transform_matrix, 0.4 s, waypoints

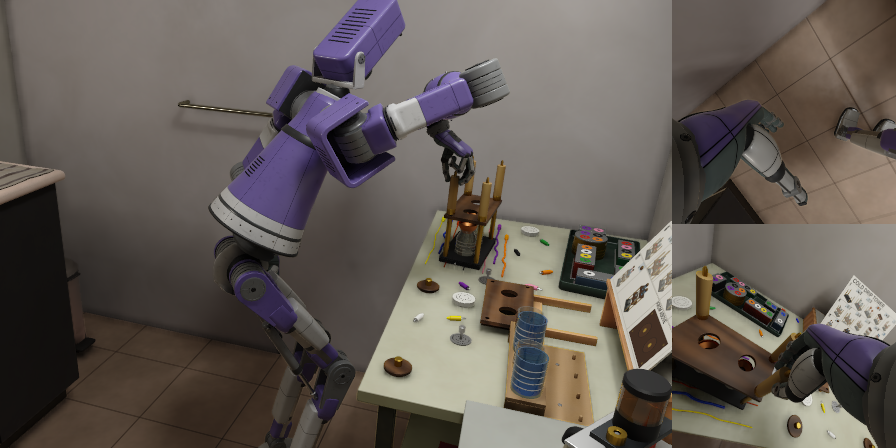R 422 -106 1014, 0 0 -100, 65 -76 0, 22, tips 15 27 125, 25 61 126, 6 66 125, -10 43 56. L 17 366 485, -53 -61 -59, -30 -52 80, 96, tips 15 12 123, 21 -106 124, 4 -106 125, -13 -107 122. Base. Camera -553 -1482 1512, 38 85 -37, 92 -39 5
right matrix: 0.759 0.651 -0.003 0.422 0.651 -0.759 0.004 -0.106 0.000 -0.004 -1.000 1.014; gripper: 0.022; thumb: 0.015 0.027 0.125; index: 0.025 0.061 0.126; middle: 0.006 0.066 0.125; ring: -0.010 0.043 0.056
left matrix: 0.792 -0.302 -0.530 0.017 -0.603 -0.519 -0.606 0.366 -0.092 0.799 -0.594 0.485; gripper: 0.096; thumb: 0.015 0.012 0.123; index: 0.021 -0.106 0.124; middle: 0.004 -0.106 0.125; ring: -0.013 -0.107 0.122
base: 0.000 0.000 0.000

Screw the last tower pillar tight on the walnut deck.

right matrix: 0.035 0.999 -0.001 0.422 0.999 -0.035 0.003 -0.106 0.003 -0.001 -1.000 1.015; gripper: 0.034; thumb: 0.015 0.022 0.124; index: 0.023 0.071 0.125; middle: 0.006 0.071 0.125; ring: -0.010 0.040 0.064
left matrix: 0.792 -0.302 -0.530 0.017 -0.603 -0.520 -0.605 0.365 -0.093 0.799 -0.594 0.485
